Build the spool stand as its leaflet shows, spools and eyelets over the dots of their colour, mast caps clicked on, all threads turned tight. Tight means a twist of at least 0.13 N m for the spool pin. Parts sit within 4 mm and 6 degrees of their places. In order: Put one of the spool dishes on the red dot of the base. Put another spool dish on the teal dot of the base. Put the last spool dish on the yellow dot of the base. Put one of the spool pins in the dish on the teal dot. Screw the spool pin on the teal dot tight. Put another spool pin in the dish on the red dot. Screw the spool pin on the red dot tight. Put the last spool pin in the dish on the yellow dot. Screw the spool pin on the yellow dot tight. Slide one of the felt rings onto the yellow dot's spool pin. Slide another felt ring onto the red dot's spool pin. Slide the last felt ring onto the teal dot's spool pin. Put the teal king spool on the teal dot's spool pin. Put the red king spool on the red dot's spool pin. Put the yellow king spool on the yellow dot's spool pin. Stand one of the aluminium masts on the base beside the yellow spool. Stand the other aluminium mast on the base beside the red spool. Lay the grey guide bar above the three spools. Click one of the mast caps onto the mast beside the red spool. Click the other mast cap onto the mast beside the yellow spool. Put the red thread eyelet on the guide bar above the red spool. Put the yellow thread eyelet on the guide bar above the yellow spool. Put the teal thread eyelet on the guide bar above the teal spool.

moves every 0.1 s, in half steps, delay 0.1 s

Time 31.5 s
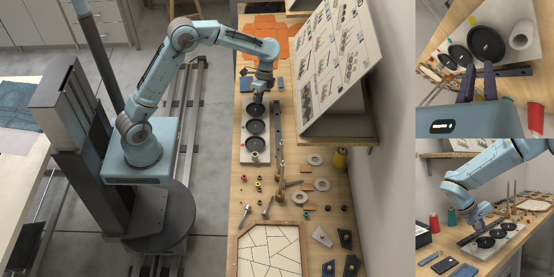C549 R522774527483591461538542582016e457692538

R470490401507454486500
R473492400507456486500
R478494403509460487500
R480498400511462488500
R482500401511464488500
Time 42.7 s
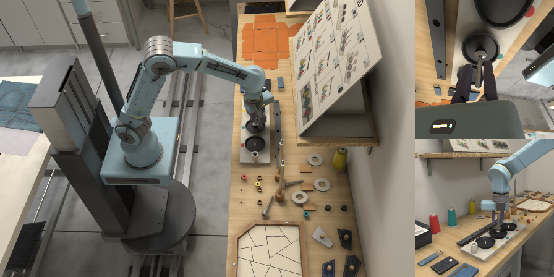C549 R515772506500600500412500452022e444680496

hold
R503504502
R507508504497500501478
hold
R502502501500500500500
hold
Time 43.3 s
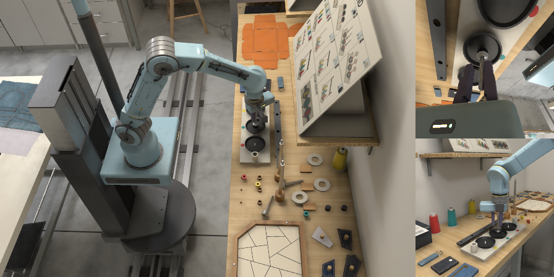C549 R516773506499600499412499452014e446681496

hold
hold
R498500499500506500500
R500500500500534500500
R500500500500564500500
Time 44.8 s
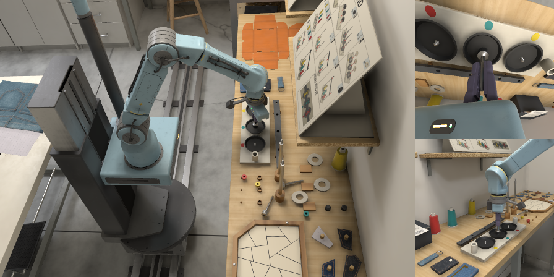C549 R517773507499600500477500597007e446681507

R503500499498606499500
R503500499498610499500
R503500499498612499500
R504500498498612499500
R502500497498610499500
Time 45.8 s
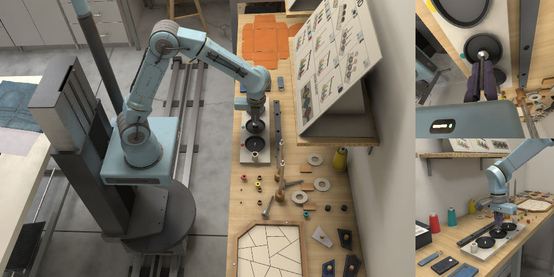C549 R517773506500600500596501472007e447682519

R499502497500612500500
R498502499500610500500
R498502499500610500500
R498502499500612500500
R498502499500598500500
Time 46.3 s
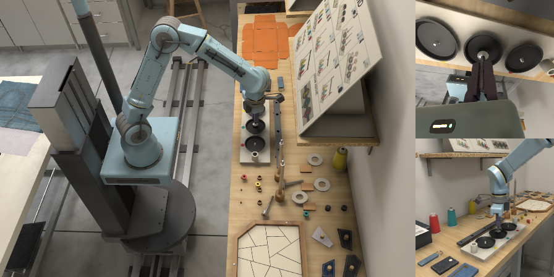C549 R517773506500600500524500403007e448683527

R498502499500572500500
R500502500500542500500
R500502500500518500500
hold
hold
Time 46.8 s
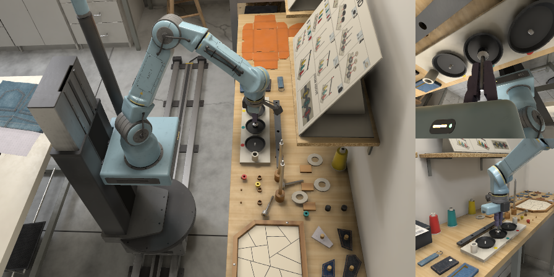C549 R516773506500600500466500406007e448685533

R500502500500498500510
R500502500500498500507
hold
hold
R500500500500494500500
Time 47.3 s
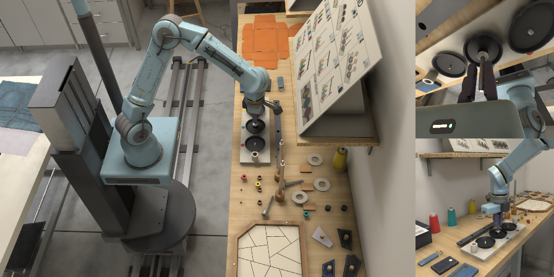C549 R516774506500600500467500406014e448685533

R502500497500468500500
R503498495500436500500
R505498496500410500500
R504500501500394500500
R506500502500388500500
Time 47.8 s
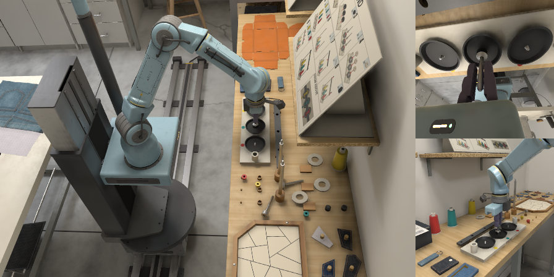C549 R517773505500600500510500400014e448684528

R505500503499388502500
R505500503499388502500
R504500505500388500500
R501500506500388500500
R501500506500388500500
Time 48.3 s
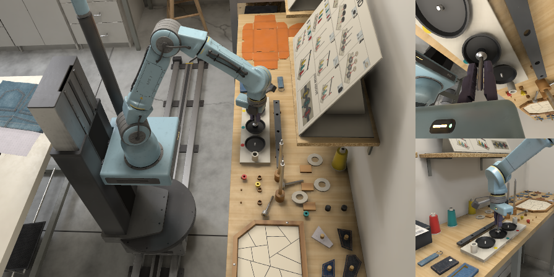C549 R518774506500600500591500460014e448682520

R501500506500388500500
R498500506500388500500
R496500507499390502500
R497500505499388502500
R495500504500390500500
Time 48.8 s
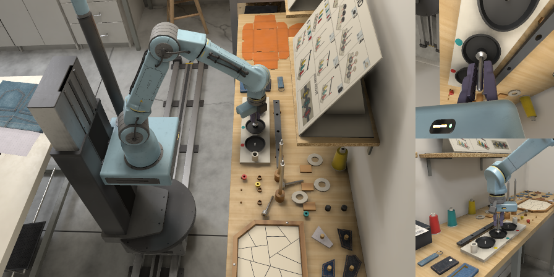C549 R518774508500600500580500560014e447681513

R493500503500392500500
R494500501500392500500
R494500501500392500500
R494500498500394500500
R494498498500392500500
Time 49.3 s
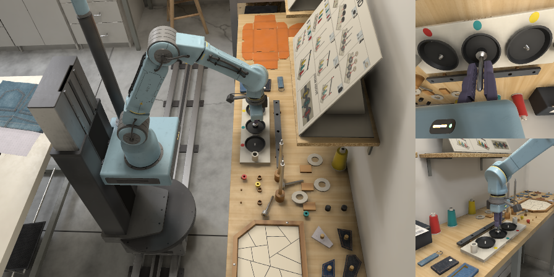C549 R517774508500600500490500599014e446681507

R495500497500394500500
R496500495500394500500
R496500495500394500500
R497500493500392500500
R499500494500406500500
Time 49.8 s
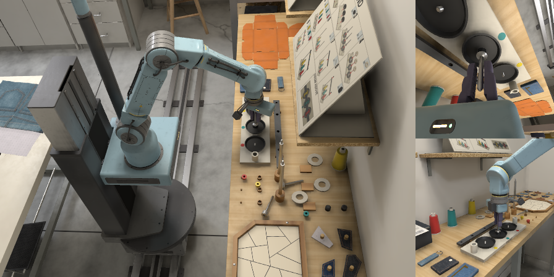C549 R515773507499600500410500544014e445680501

R504500498500430500500
R504500501500458500486
R503500499500482500500
hold
hold
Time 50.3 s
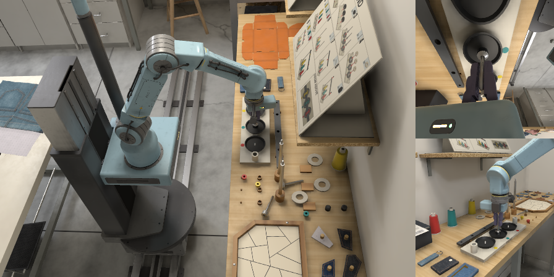C549 R516773507500600500401500489008e446681498

hold
hold
R498500499500518500500
R500500500500550500500
R499500502500578500500
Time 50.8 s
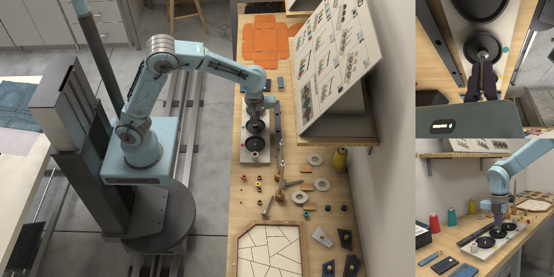C549 R516773507500600500400500494007e446681498

R501500503500596500500
R501500503500606500500
R502500501500608500500
R502500501500608500500
R502500501500608500500
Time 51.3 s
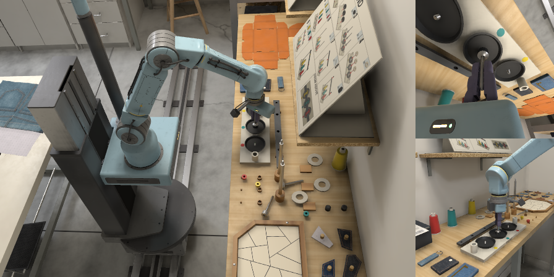C549 R516773507499600500432500573007e446681503

R502500501500608500500
R502500501500608500500
R503500499500606500500
R503502499498606499500
R503502499498606499500
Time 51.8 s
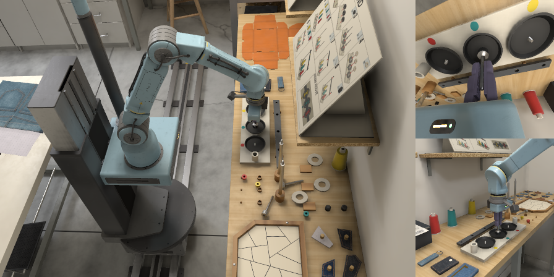C549 R517774507499600500527500596007e447681509

R503502499500608500500
R501502498500610500500
R501502498498614499500
R501502498500614500500
R501502498500612500500
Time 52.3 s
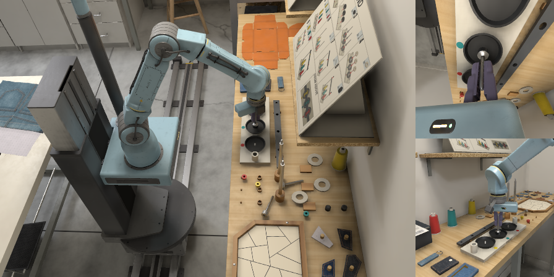C549 R518774507499600500597501526007e447681515

R501502498500612500500
R499502497500614500500
R499502497500612500500
R498502499500612500500
R498502499500612500500
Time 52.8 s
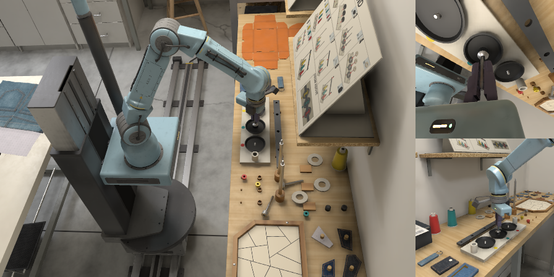C549 R517774506500600500569500428007e448682522

R498502499500612500500
R498502499500606500500
R498502499500586500500
R500502500500558500500
R500502500500530500500
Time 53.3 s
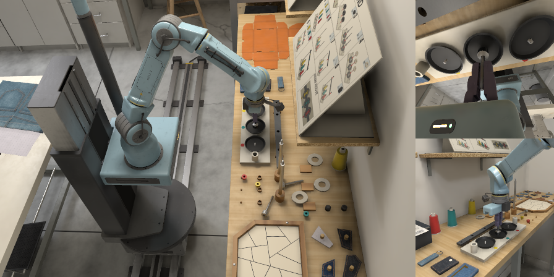C549 R516773506500600500479500402007e448685531

hold
hold
R501502498500500500510
R501502498500500500507
hold
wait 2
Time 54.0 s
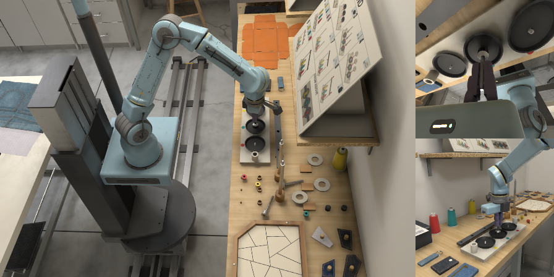C549 R516773506500600500466500406007e448685533

hold
hold
hold
R500500500500494500500
R501500498500466500500
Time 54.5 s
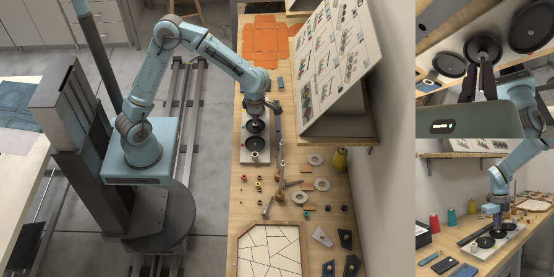C549 R516774505500600500467500406014e448685533

R502498497500434500500
R503498495500410500500
R506500499500394500500
R506500502500388500500
R505500503500388500500
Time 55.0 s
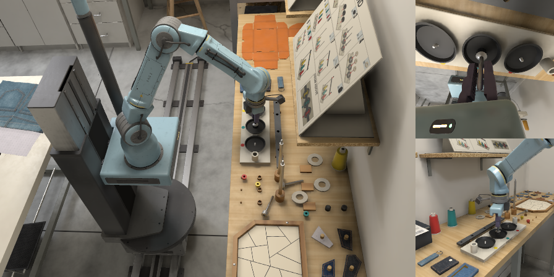C549 R517774505500600500540500408014e448683526

R504500505500388500500
R504500505500390500500
R504500505499388502500
R501500506499386502500
R500500507500388500500
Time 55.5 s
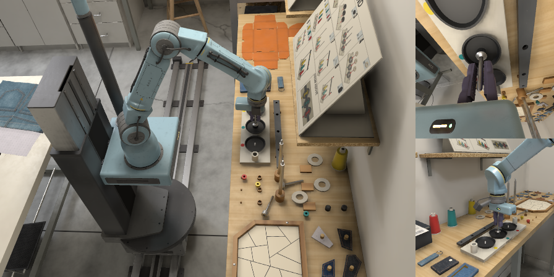C549 R518774506499600500600501490014e448682518

R498500506500388500500
R497500505500388500500
R497500505500388500500
R495500504500390500500
R493500503500394500500
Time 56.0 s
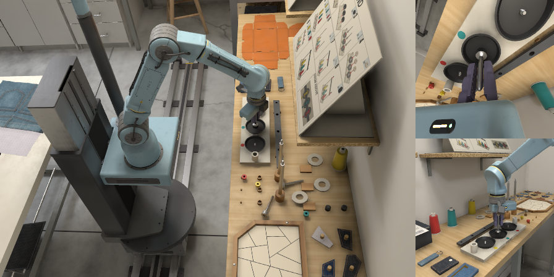C549 R518774508500600500557500582014e447681512

R494500501500394500500
R494500501500392500500
R494500498500394500500
R494500498500394500500
R495500497500392500500
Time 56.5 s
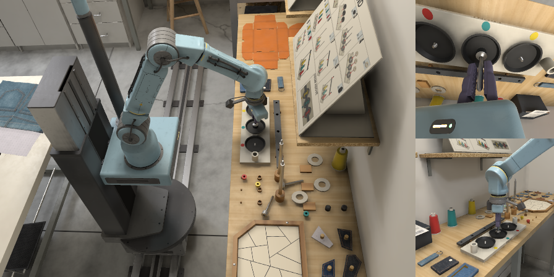C549 R516774508499600500460500592014e446680506

R496500495500394500500
R496500495500394500500
R496500495500394500500
R499500494500408500500
R503500495500430500500
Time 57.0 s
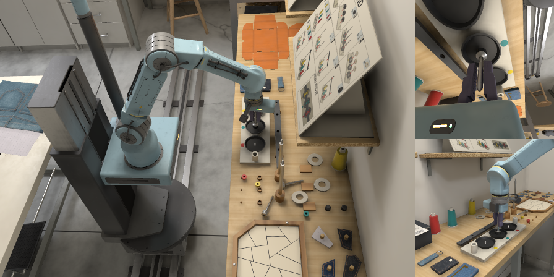C549 R515774507499600500401499516014e446681500

R504500498500458500486
hold
R500500500500496500500
R500500500
hold
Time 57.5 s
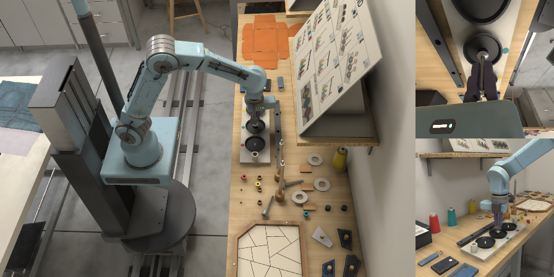C549 R516774506500600500401500489007e446681498

hold
R500500500500520500500
R499500502500550500500
R501500503500578500500
R501500503500596500500
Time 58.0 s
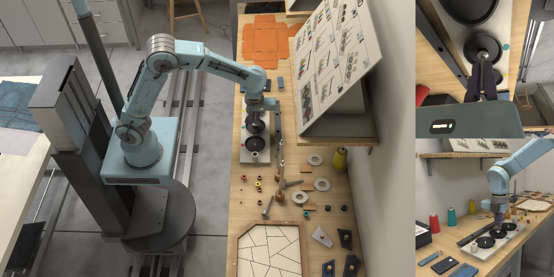C549 R516774507499600500401500515007e446681499

R501500503500604500500
R502500504500608500500
R502500504500606500500
R503500502501606498500
R503500502501608498500
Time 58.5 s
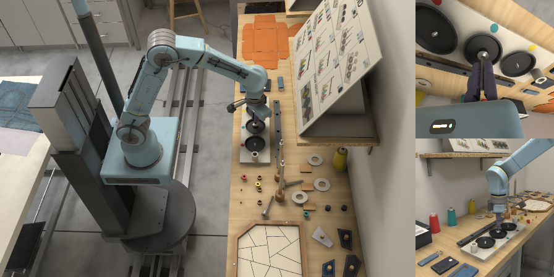C549 R516774507499600500458500591007e446681504

R504500501500606500500
R504502501498606499500
R504502501498606499500
R504502498498606499500
R504502498498610499500
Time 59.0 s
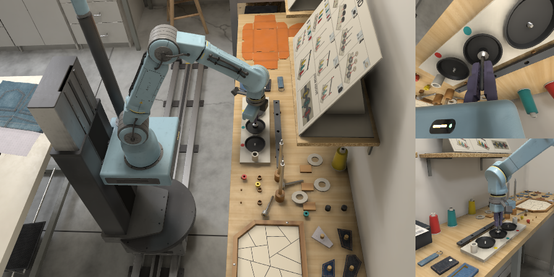C549 R517774507499600500554500584007e447681510

R504502498498612499500
R502502497498612499500
R502502497498610499500
R502502497500614500500
R501502496500614500500
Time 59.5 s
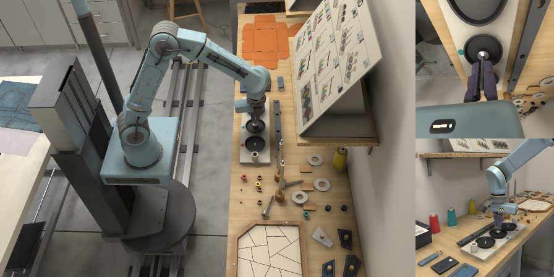C549 R518774507499600500600501494007e447682516

R499502497500612500500
R499502497500612500500
R498502496500612500500
R497502498500610500500
R497502498500612500500
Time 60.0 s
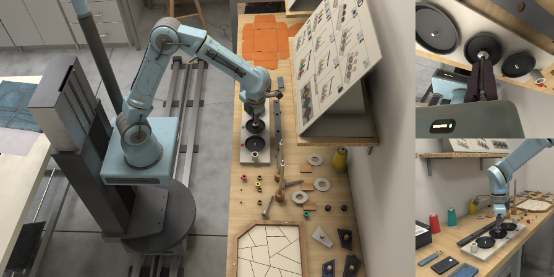C549 R517774506500600500543500410007e448683524

R496502499500608500500
R497502501500584500500
R497502501500558500500
R498502499500530500500
hold
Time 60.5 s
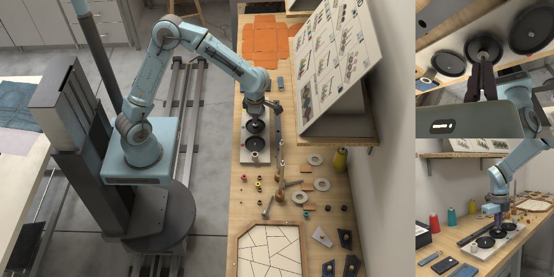C549 R516774506500600500468500405007e448685532

R500502500
hold
R500502500500498500510
R500502500500498500507
hold
hold
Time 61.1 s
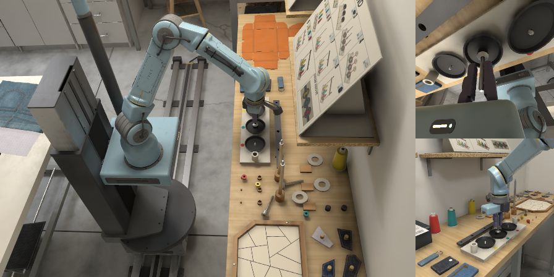C549 R516774506500600500466500406014e448685533

R500500500500494500500
R501500498500466500500
R502500497500434500500
R505500496500410500500
R506498499500394500500
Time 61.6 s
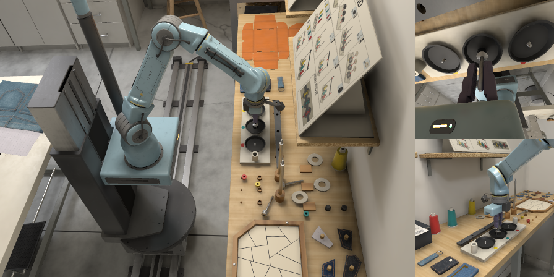C549 R517774505500600500500500400014e448684530

R506498502500388500500
R506500502500388500500
R505500503499388502500
R502500504499388502500
R501500506500388500500
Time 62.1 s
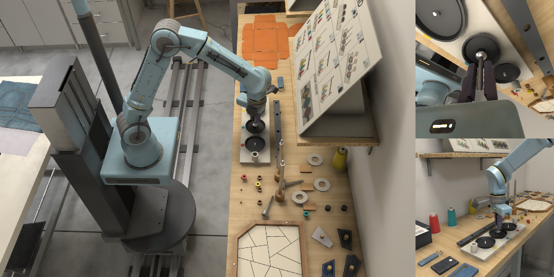C549 R518774506500600499587500450014e448683521

R501500506500388500500
R500500507500388500500
R500500507500388500500
R497500505500388500500
R495500504500388500500
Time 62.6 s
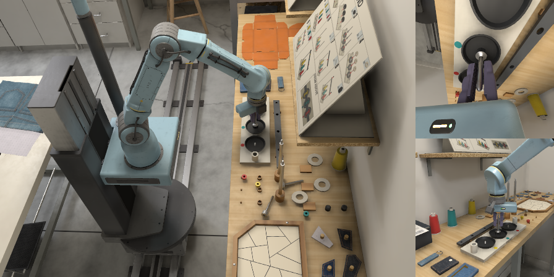C549 R518774507500600500586500551014e448681514

R495500504499390502500
R495500504499392502500
R494500501500392500500
R493500500500394500500
R494500498500394500500
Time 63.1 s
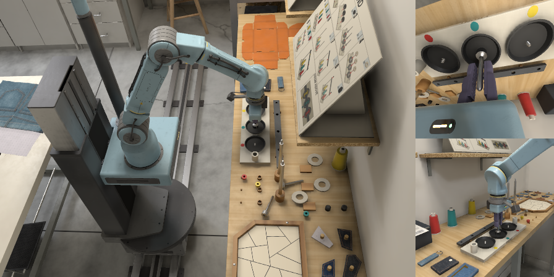C549 R517774508499600500500500600014e447681508

R496500499500394500500
R495500497500394500500
R496500495500394500500
R496500495500392500500
R496500495500392500500
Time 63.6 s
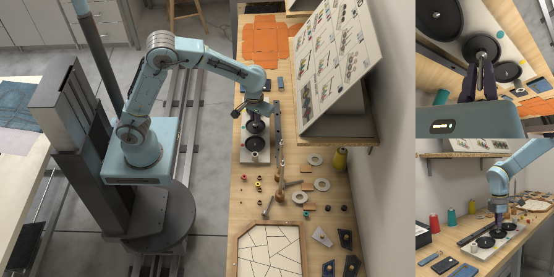C549 R515774507499600500415500553014e446680502

R499500494500406500500
R503500495500430500500
R504500498500458500486
hold
hold
